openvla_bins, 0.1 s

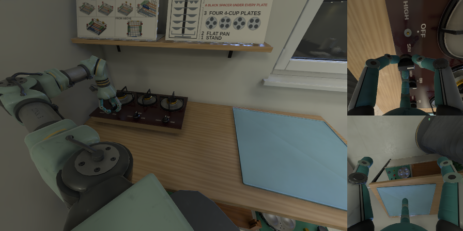R 453 275 68, 0 77 64, -64 -50 59, 142, tips 0 -82 147, 71 41 147, -71 41 147. L -342 -36 719, 0 77 64, -22 -62 75, 31, tips 0 25 145, 19 -11 145, -20 -10 145. Base. Head 50 40. Camera 557, 0 -76 -65

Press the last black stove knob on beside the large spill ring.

128 128 128 128 128 128 255 128 128 128 128 128 128 128 128 128 127 128 129 129 128 127 28 128 128 128 128 128 128 128 128 128 128 128 128 128 128
